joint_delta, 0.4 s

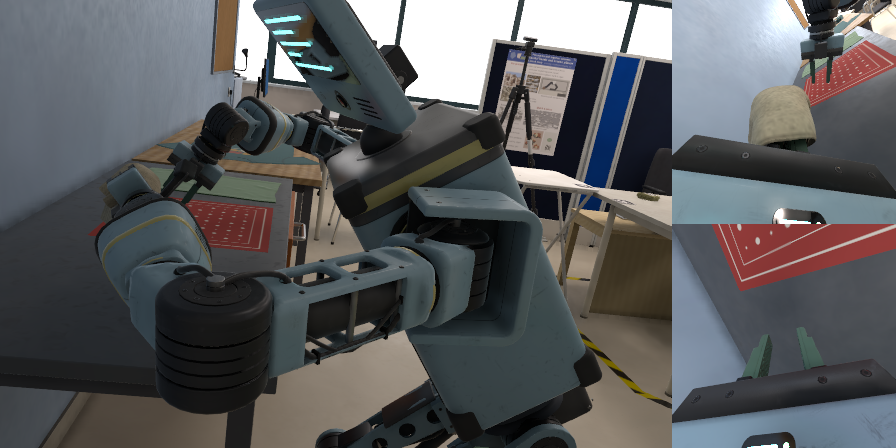R joints 142 65 -97 122 75 -77 150, 539 -301 293, 51 1 -86, -86 2 -51, 36. L joints 121 44 -89 115 -152 1 -174, 536 -19 381, 33 -95 0, -56 -19 -80, 5. Torso joints 293. Base. Camera 298 889 618, -10 -96 -27, -99 7 13

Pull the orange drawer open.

L501500499500500500500495 B500500500
